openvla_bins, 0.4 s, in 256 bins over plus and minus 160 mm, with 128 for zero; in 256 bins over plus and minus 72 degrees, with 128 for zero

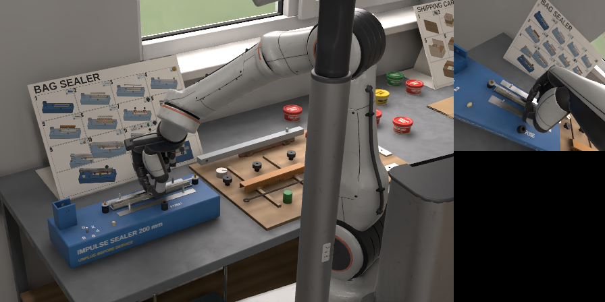R -177 97 1554, -1 88 47, -50 -41 77, 0, tips 24 55 154, 27 77 157, 9 62 100, -14 58 89, -30 56 80. Base. Camera 887, 1 -88 -47

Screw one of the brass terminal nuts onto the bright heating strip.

128 128 128 128 128 128 8 128 123 128 126 134 128 127 128 132 128 128 131 127 128 131 128 128 128
